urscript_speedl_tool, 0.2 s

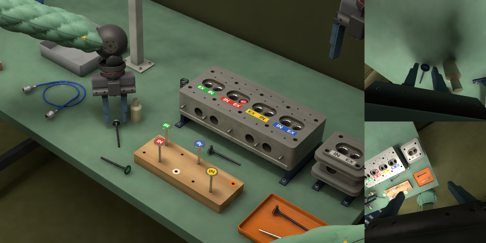R 337 614 927, 0 100 0, 62 0 -78, 110. L -160 1013 1265, 4 96 -27, 99 0 16, 34. Camera 1040, 1 63 78, 100 -2 0

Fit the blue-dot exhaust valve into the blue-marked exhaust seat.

speedl(in_tool([0.000, -0.001, 0.000, 0.00, 0.00, 0.00]), a=5) # right
rq_move(0) # right
speedl(in_tool([0.005, -0.001, 0.031, 0.00, 0.00, 0.00]), a=5) # left
rq_move(177) # left
